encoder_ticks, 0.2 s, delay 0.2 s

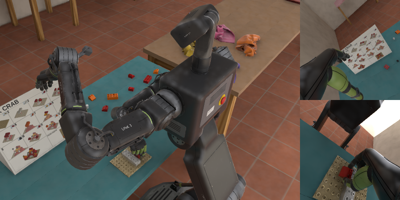R joints 47 -7 -88 78 -96 89 86, 206 124 40, 0 2 -100, -100 3 0, 15, tips 15 26 124, 15 67 125, 7 45 63, -10 42 56, -22 41 51. L joints 16 107 14 119 100 -76 33, 377 371 472, 0 0 -100, -100 0 0, 96, tips 15 12 123, 21 -106 124, 4 -106 125, -13 -107 122, -28 -104 102. Torso joints 476. Base. Camera -390 820 1164, 46 -60 -65, -77 -64 4
2587,1967,1041,2933,955,3061,3024,15,15,26,124,15,67,125,7,45,63,-10,42,56,-22,41,51,2234,3261,2210,3405,3189,1179,2424,96,15,12,123,21,-106,124,4,-106,125,-13,-107,122,-28,-104,102,476,0,0,2048

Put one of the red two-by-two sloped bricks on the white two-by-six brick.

2581,1961,1035,2916,948,3052,3012,0,16,43,120,17,51,120,7,45,62,-11,42,56,-21,41,52,2234,3261,2210,3405,3189,1179,2424,96,15,12,123,21,-106,124,4,-106,125,-13,-107,122,-28,-104,102,476,0,0,2048
